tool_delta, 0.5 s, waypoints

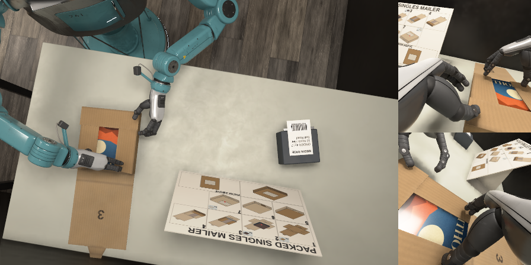R -316 1102 -4, 1 100 0, 94 -1 -33, 96, tips 16 -8 122, 21 106 124, 4 104 126. L -201 1105 112, -68 57 -46, -42 21 88, 44, tips 16 -18 124, 21 -77 125, 4 -77 125. Base. Camera 1160, 0 100 8, 100 0 0

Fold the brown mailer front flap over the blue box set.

R446510516502500480499t499496501i500499500m500502500 L496501505500499500503t492503500i500500500m500500500 B500500500
